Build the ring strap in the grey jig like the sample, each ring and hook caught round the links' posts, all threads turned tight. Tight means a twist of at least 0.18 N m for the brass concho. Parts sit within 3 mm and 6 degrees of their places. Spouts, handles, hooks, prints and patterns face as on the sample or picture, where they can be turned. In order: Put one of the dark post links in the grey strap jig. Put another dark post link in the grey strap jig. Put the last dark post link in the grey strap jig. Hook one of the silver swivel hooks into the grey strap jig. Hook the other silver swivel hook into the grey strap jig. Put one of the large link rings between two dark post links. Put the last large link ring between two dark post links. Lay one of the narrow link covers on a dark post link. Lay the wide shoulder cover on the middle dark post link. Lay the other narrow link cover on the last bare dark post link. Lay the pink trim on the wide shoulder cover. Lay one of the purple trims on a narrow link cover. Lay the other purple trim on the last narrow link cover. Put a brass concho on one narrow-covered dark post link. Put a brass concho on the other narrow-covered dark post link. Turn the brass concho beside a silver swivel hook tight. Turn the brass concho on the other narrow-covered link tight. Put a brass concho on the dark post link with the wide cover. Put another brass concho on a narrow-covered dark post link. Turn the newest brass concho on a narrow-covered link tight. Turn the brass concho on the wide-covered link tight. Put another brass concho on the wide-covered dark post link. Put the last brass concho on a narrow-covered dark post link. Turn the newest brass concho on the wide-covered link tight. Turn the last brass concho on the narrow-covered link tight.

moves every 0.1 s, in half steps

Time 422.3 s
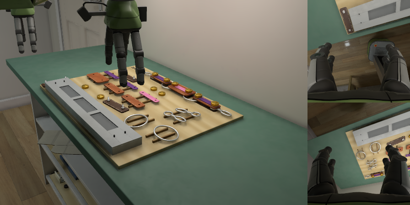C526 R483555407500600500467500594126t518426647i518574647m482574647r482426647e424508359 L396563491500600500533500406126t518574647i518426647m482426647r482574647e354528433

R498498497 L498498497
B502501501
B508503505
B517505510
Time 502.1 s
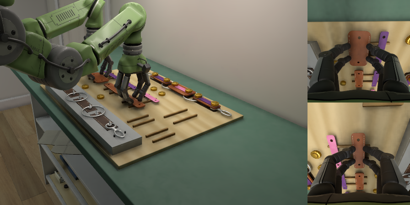C526 R485601469500600500419500442016t519486646i518518647m482518647r482483647e445553405 L447601522500600500583500556037t519525647i518472647m482472647r482528647e388550474

Li500512497m500512497
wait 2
R499496498 L499494498
R498486497 L499486498
R497466495 L501466494
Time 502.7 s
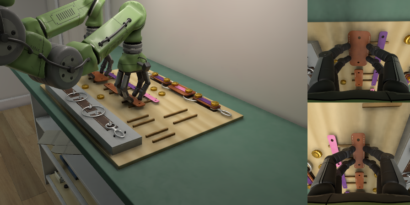C526 R484599469500600500419500442016t519486646i518518647m482518647r482483647e445553405 L447599522500600500583500556037t519525647i518472647m482472647r482528647e388550474

R496450491 L499450484
R490450475 L499448460
R481460458 L498460431
R472478442 L500478405
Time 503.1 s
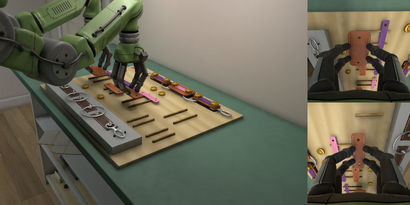C526 R482590463500600500419500442016t519485646i518518647m482518647r482483647e443550402 L447590512500600501583499556037t519525647i518472647m482472647r482528647e386546470

R469492434 L500490391498498501500
R470500431 L501498385
R470500431e464496440 L501500385
R468500432e460490438 L501502385
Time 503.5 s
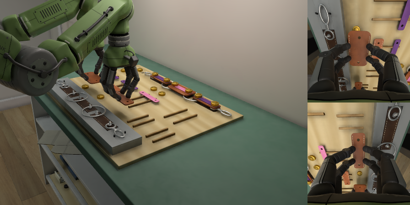C526 R476590449500600501419500442016t519485646i518518647m482518647r482483647e435550390 L447589489500600501583500556037t519525647i518472647m482472647r482528647e379547463

R468500432e458492439 L500500384500498500500
R468502432500498500500e459494441 L500502384
R468502432 L499502386497498499500
R471502437 L500502393e495504496
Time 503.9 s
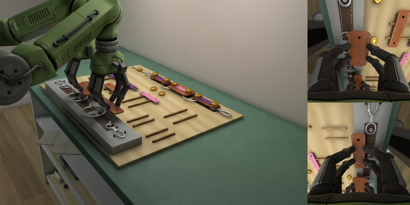C526 R469590435500600501419501441016t519485646i518518647m482518647r482483647e427549377 L447590466500600501582500558037t519525647i518472647m482472647r482528647e374549461

R474504445 L500504405e501502497
R481504462 L501502434
R490502478 L499502464
L500500486
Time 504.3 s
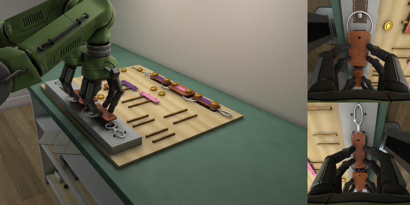C526 R466590428500600501419501441016t519485646i518518647m482518647r482483647e421548369 L447590453500600500582500558037t519525647i518472647m482472647r482528647e374549460

R499500498498500501500
hold
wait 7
L500500500
hold
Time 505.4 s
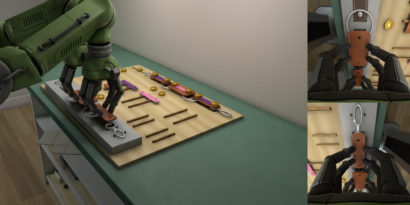C526 R466591428500600500419500441016t519485646i518518647m482518647r482483647e421548369 L448590453500600500582500558037t519525647i518472647m482472647r482528647e374550460

L498500501
L498500501
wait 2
R498506501 L498506501500498500500
R498510501499502498500 L499512503500496500500
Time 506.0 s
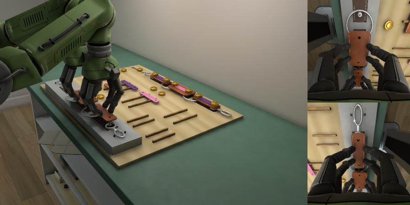C526 R466591428500600500419500441016t519485646i518518647m482518647r482483647e421548369 L448591454500600500582500558037t519525647i518472647m482472647r482528647e374550460

R497512499 L501512502
R497510499 L500510500
R500510500 L497510499
R500512500 L497512499
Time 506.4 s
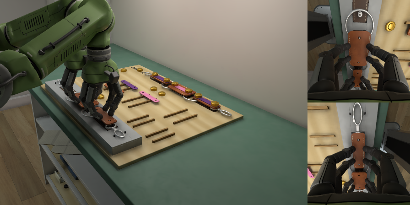C526 R466593428500600500419500442016t519485646i518518647m482518647r482483647e421550369 L448593454500600500581500559037t519525647i518472647m482472647r482528647e374551460

R497512499 L499512498
R497510499 L500510500
L500504500
hold
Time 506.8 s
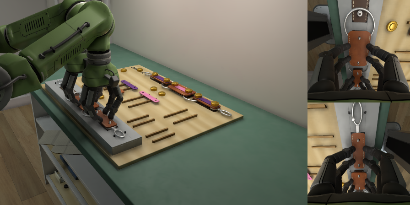C526 R466596428500600500419500442016t519485646i518518647m482518647r482483647e421551369 L448595454500600500581500559037t519525647i518472647m482472647r482528647e374552460

L497500499
hold
hold
hold
Rt500506498i500490497m500489497r500510497 Lt500494498i500511497m500511497r500489497
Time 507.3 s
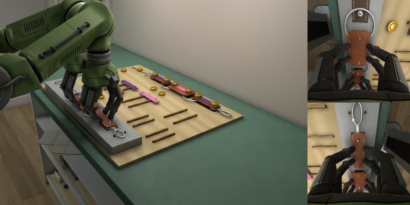C526 R466596428500600500419500442016t519485646i518518647m482518647r482483647e421551369 L448595454500600500581500559037t519525647i518472647m482472647r482528647e374552460

Rt500501499i500495498m500495498r500504498 Lt500499499i500504499m500505499r500495499
Rt500495500i500502499m500501499r500498499 Lt500505500i500497500m500498500r500502500
Rt500493500i500504500m500504500r500496500 Lt500507500i500495500m500495500r500505500
Ri500505501r500496500 Lt500507500i500494500m500494500
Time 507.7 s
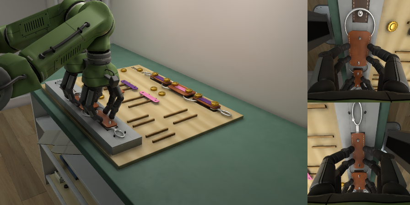C526 R466596428500600500419500442018t519483646i518517646m482518646r482482646e421551369 L448596454500600500581500559039t519528647i518472647m482472647r482528647e374552460

Li500496500m500496500
Ri500501500 Lt500501500
hold
R500498500
L500498500
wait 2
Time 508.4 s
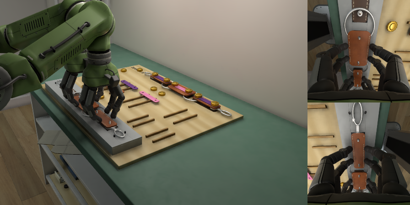C526 R466595428500600500419500442027t519478646i518521647m482521647r482478647e421551369 L448595454500600500581500559049t519533647i518467647m482467647r482532647e374552460

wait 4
R498498501
hold
hold
hold
R497492499 L497492499
R497484499t500502500i500497500m500497500r500503500 L497482499t500497500i500503500m500503500r500496500
R498476501t500504500i500495500m500495500r500505500 L500474500t500492500i500508500m500509500r500491500
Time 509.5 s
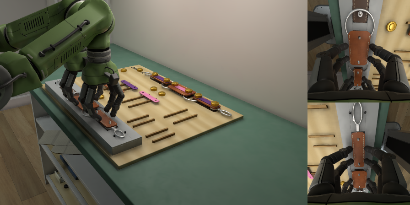C526 R466594429500600500419500442026t519478646i518521647m482521647r482478647e421550369 L448594454500600500581500559049t519533647i518467647m482467647r482532647e374552460

R502474506t500504500i500495500m500495500r500505500 L502472503t500498500i500502500m500503500r500497500
R513480523t500504500i500496500m500496500r500505500 L508482519t500495499i500508498m500508498r500492498
R526492541i500496499m500496499r500504499 L512492535t500496500i500504500m500504500r500496500
R540498562t500505498i500491497m500491497r500509497 L522498553i500504500m500504500r500495500
